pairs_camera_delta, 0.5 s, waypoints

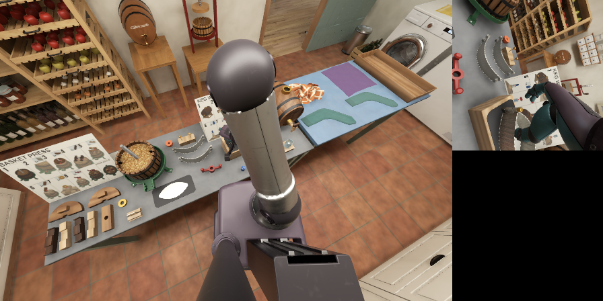R 22 -68 796, 25 12 96, -81 -51 28, 68, tips 15 5 124, 24 88 125, 6 89 125, -10 40 66, -21 39 59. Base. Camera 911, 0 -45 -89

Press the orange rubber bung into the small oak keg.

position x=-203 y=+6 z=+56 rotation rx=-3.5 ry=-7.5 rz=-10.8 thumb thumb_x=+0 thumb_y=+0 thumb_z=+0 index index_x=+0 index_y=+0 index_z=+0 middle middle_x=+0 middle_y=+0 middle_z=+0 ring ring_x=+0 ring_y=+0 ring_z=+0 little little_x=+0 little_y=+0 little_z=+0 | base forward=+0 left=+0 turn_left=+0.0
